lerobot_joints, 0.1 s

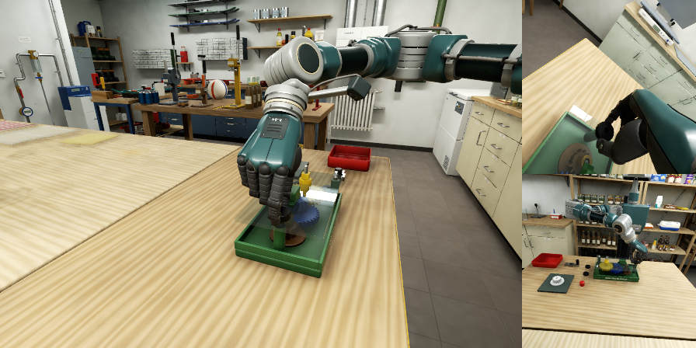R joints 98 40 -98 101 117 -55 -39, 492 -2 91, 1 0 -100, -3 100 0, 13, tips 16 27 124, 16 65 125, 6 45 63, -10 42 56, -22 42 51. Torso joints 654. Base. Camera 384 331 290, 35 -86 -37, -93 -38 -1
{"j1.pos": 98.1, "j2.pos": 40.2, "j3.pos": -98.3, "j4.pos": 101.2, "j5.pos": 117.1, "j6.pos": -55.1, "j7.pos": -39.0, "grip.pos": 14, "thumb_x.pos": 15.6, "thumb_y.pos": 26.9, "thumb_z.pos": 124.1, "index_x.pos": 15.7, "index_y.pos": 65.4, "index_z.pos": 124.9, "middle_x.pos": 6.4, "middle_y.pos": 44.9, "middle_z.pos": 62.6, "ring_x.pos": -9.9, "ring_y.pos": 42.5, "ring_z.pos": 56.1, "little_x.pos": -22.1, "little_y.pos": 42.0, "little_z.pos": 50.9, "t1.pos": 653.7, "forward.pos": 0.0, "left.pos": 0.0, "turn_left.pos": 0.0}

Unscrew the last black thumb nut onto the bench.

{"j1.pos": 92.7, "j2.pos": 32.9, "j3.pos": -91.6, "j4.pos": 88.7, "j5.pos": 126.2, "j6.pos": -74.7, "j7.pos": -68.5, "grip.pos": 0, "thumb_x.pos": 16.8, "thumb_y.pos": 44.0, "thumb_z.pos": 120.0, "index_x.pos": 17.7, "index_y.pos": 52.6, "index_z.pos": 121.0, "middle_x.pos": 6.4, "middle_y.pos": 44.9, "middle_z.pos": 62.5, "ring_x.pos": -10.0, "ring_y.pos": 42.5, "ring_z.pos": 56.0, "little_x.pos": -21.8, "little_y.pos": 42.0, "little_z.pos": 50.8, "t1.pos": 653.7, "forward.pos": 0.0, "left.pos": 0.0, "turn_left.pos": 0.0}
